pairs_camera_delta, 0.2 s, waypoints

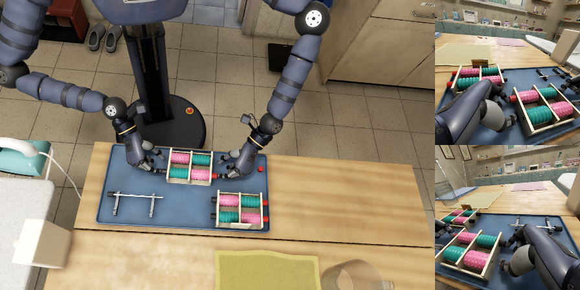R -190 59 957, 61 41 68, -9 89 -46, 16, tips 15 25 125, 14 70 125, 6 43 74, -10 40 66, -21 39 60. L 11 77 969, -75 28 60, 1 -90 44, 16, tips 15 -25 124, 14 -69 125, 6 -43 74, -10 -41 66, -22 -39 59. Camera 937, 10 -44 -89

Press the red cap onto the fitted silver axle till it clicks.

R: position x=+5 y=-2 z=+0 rotation rx=+0.5 ry=+0.3 rz=-2.5 grip=-1 thumb thumb_x=+0 thumb_y=+0 thumb_z=+0 index index_x=+2 index_y=-2 index_z=+1 middle middle_x=+0 middle_y=+0 middle_z=+0 ring ring_x=+0 ring_y=+0 ring_z=+0 little little_x=+0 little_y=+0 little_z=+0 | L: position x=-6 y=-2 z=+0 rotation rx=-0.1 ry=-0.4 rz=+2.7 grip=-1 thumb thumb_x=+0 thumb_y=+0 thumb_z=+0 index index_x=+0 index_y=+0 index_z=+1 middle middle_x=+0 middle_y=+0 middle_z=-1 ring ring_x=+0 ring_y=+0 ring_z=+0 little little_x=+1 little_y=+0 little_z=+0
